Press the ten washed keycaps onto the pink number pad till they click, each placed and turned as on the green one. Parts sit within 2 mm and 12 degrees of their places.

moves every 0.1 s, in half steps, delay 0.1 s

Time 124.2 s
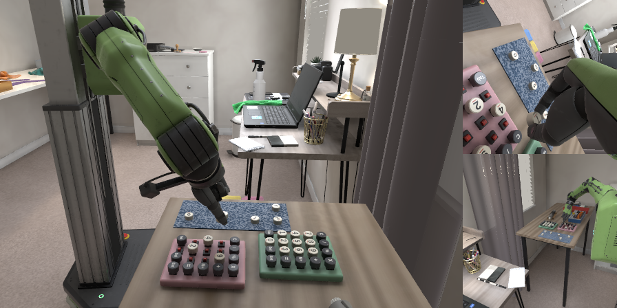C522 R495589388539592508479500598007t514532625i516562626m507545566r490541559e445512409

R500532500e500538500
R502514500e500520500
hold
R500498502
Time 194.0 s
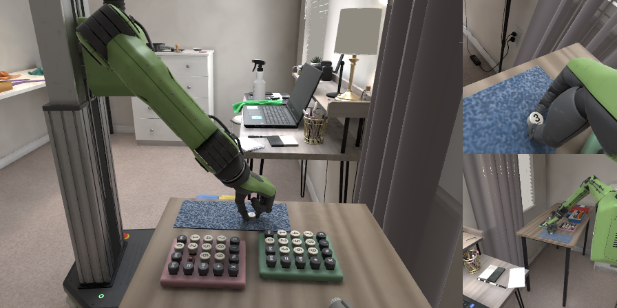C522 R513605417494599513592500540006t515532624i516562625m506544571r490541562e445506409

Rt501507498i501493498m500500497r500500497
Rm500500497
R500498500m500500497r500501497
R500490500m500500497e500490500
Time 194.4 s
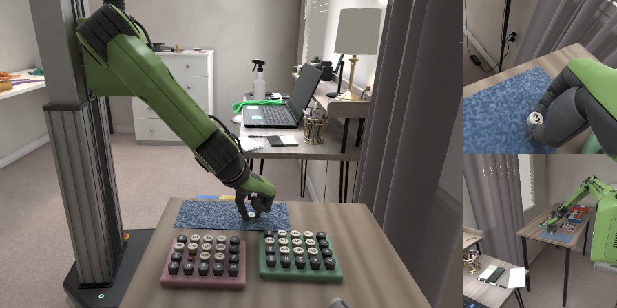C522 R513605417494599513592500540006t515532624i516562625m506544566r490541559e445506409

R500478502e500478500
R500464502m500501498r500501499e498466500
R498454502e500458500
R498444500e500454500
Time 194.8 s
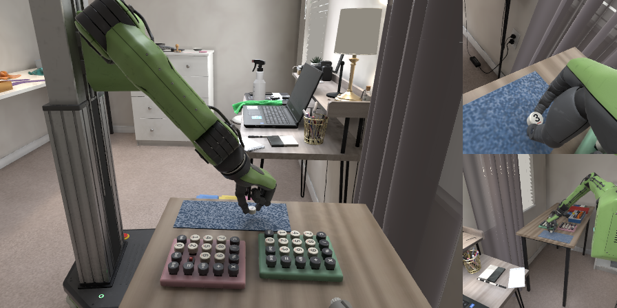C522 R513598417494599513592500540007t515532624i516562625m506545564r490542557e445499409

R498444500e500454500
R498450502e500456500
R496452501e500456500
R496452501e500456500
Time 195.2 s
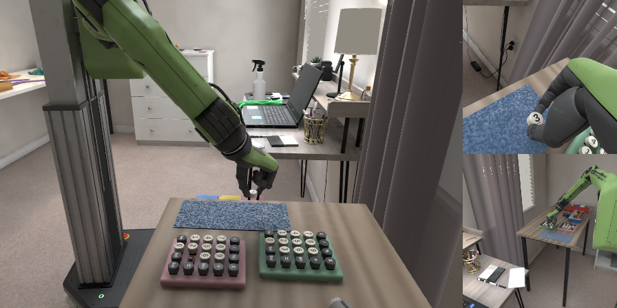C522 R513587417494599514591499541007t515532624i516562625m506545563r490542557e445489409

R496452501e500456500
R498452502e500456500
R498452502e500456500
R498450502e500456500
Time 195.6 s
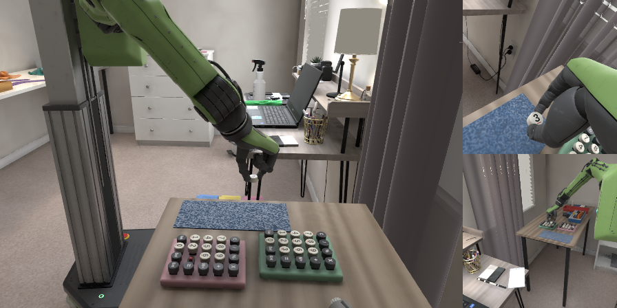C522 R513577417494599514591499540007t515532624i516562625m506545563r490542557e445479409

R496452501e500456500
R496456501e498456500
R496466501e498460500
R498478502e500474500
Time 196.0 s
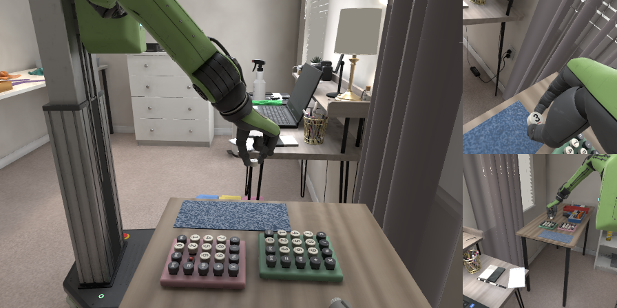C522 R513568417494599513592500540007t515532624i516562625m506545563r490542557e445470409

hold
R502500500
hold
hold
